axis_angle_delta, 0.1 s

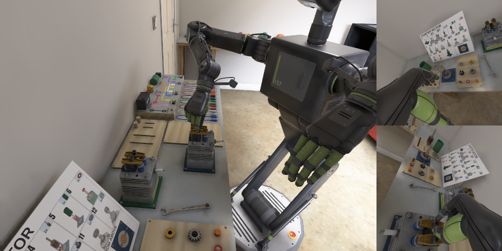R 440 -67 177, 1 0 -100, 78 62 1, 1, tips 15 35 124, 16 59 125, 7 44 66, -9 41 57, -21 40 53. L 405 345 339, 0 0 -100, -100 0 0, 96, tips 15 12 123, 21 -106 124, 4 -106 125, -13 -107 122, -28 -104 102. Base. Camera 780 530 652, -36 -74 -56, -90 43 2

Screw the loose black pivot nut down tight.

right position: 0.0 0.0 0.0; rotation: 0.02 -0.01 -1.00 22.0; gripper: 0.0; thumb: 0.2 1.2 -0.4; index: 0.2 -1.4 -0.5; middle: 0.0 0.0 -0.2; ring: 0.0 0.0 -0.1; little: 0.0 0.0 -0.1
left position: 0.0 0.0 0.0
base: 0.0 0.0 0.0
